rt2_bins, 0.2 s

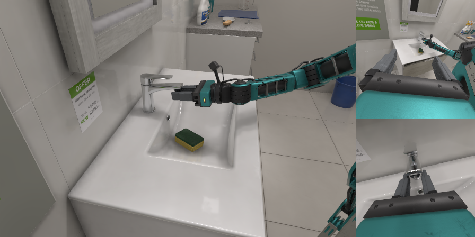R 371 -648 898, 62 -76 -17, -77 -63 0, 32. L 312 64 1191, 26 -93 -26, -96 -27 1, 94. Camera 729 -57 1275, -43 -70 -57, -85 52 0

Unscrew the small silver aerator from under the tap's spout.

0 128 128 128 128 128 158 169 128 128 128 128 128 128 0
